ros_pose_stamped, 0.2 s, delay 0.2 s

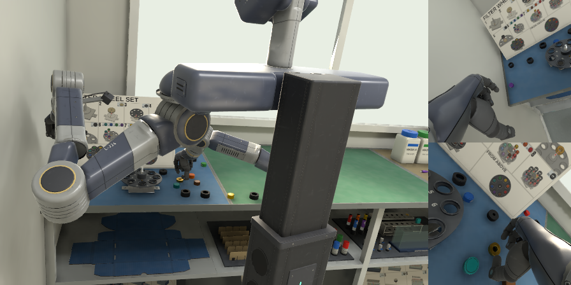R 525 -6 17, 0 0 -100, 100 -1 0, 21, tips 16 21 106, 17 72 107, 6 43 74, -10 41 66, -21 39 59. L 372 420 217, 0 0 -100, -100 0 0, 54, tips 15 1 124, 15 -94 125, 6 -43 75, -10 -40 66, -21 -39 59. Base. Camera -666 556 613, 82 -48 -32, -47 -88 11
right_pose: {position: {x: 0.5245, y: -0.0065, z: 0.0168}, orientation: {x: 0.711, y: 0.704, z: 0.000, w: 0.002}}
right_gripper: {position: 0.0213}
right_thumb: {thumb_x: 0.0163, thumb_y: 0.0214, thumb_z: 0.1061}
right_index: {index_x: 0.0168, index_y: 0.0719, index_z: 0.1072}
right_middle: {middle_x: 0.0060, middle_y: 0.0433, middle_z: 0.0737}
right_ring: {ring_x: -0.0097, ring_y: 0.0405, ring_z: 0.0656}
right_little: {little_x: -0.0213, little_y: 0.0387, little_z: 0.0595}
left_pose: {position: {x: 0.3723, y: 0.4205, z: 0.2167}, orientation: {x: 0.709, y: -0.705, z: 0.000, w: 0.001}}
left_gripper: {position: 0.0544}
left_thumb: {thumb_x: 0.0149, thumb_y: 0.0008, thumb_z: 0.1245}
left_index: {index_x: 0.0146, index_y: -0.0939, index_z: 0.1255}
left_middle: {middle_x: 0.0060, middle_y: -0.0433, middle_z: 0.0746}
left_ring: {ring_x: -0.0099, ring_y: -0.0400, ring_z: 0.0661}
left_little: {little_x: -0.0212, little_y: -0.0393, little_z: 0.0594}
base: {forward: 0.0000, left: 0.0000, turn_left: 0.000}

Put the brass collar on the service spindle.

right_pose: {position: {x: 0.5238, y: -0.0069, z: 0.0002}, orientation: {x: 0.711, y: 0.703, z: 0.000, w: 0.002}}
right_gripper: {position: 0.0231}
right_thumb: {thumb_x: 0.0163, thumb_y: 0.0199, thumb_z: 0.1068}
right_index: {index_x: 0.0168, index_y: 0.0737, index_z: 0.1078}
right_middle: {middle_x: 0.0057, middle_y: 0.0433, middle_z: 0.0738}
right_ring: {ring_x: -0.0097, ring_y: 0.0406, ring_z: 0.0662}
right_little: {little_x: -0.0209, little_y: 0.0391, little_z: 0.0595}
left_pose: {position: {x: 0.3723, y: 0.4203, z: 0.2168}, orientation: {x: 0.709, y: -0.706, z: 0.000, w: 0.001}}
left_gripper: {position: 0.0547}
left_thumb: {thumb_x: 0.0150, thumb_y: 0.0014, thumb_z: 0.1244}
left_index: {index_x: 0.0146, index_y: -0.0941, index_z: 0.1255}
left_middle: {middle_x: 0.0060, middle_y: -0.0435, middle_z: 0.0741}
left_ring: {ring_x: -0.0099, ring_y: -0.0399, ring_z: 0.0661}
left_little: {little_x: -0.0209, little_y: -0.0393, little_z: 0.0594}
base: {forward: 0.0001, left: -0.0001, turn_left: 0.000}
